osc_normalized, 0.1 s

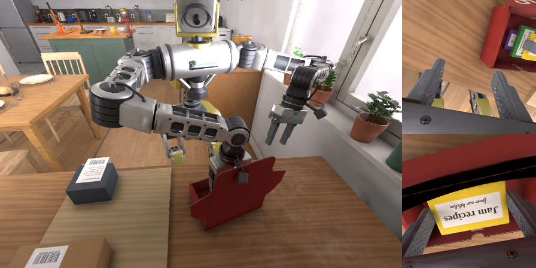R 435 -62 97, 0 0 -100, -1 -100 0, 89. L 398 142 186, 10 -27 -96, -1 -96 27, 60. Base. Camera 738 -285 564, -74 32 -59, 39 92 1

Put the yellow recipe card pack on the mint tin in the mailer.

[0.000, -0.001, -0.013, 0.000, 0.000, 0.000, -0.57, 0.000, 0.000, 0.000, 0.000, 0.000, 0.000, -0.08, 0.000, 0.000, 0.000]
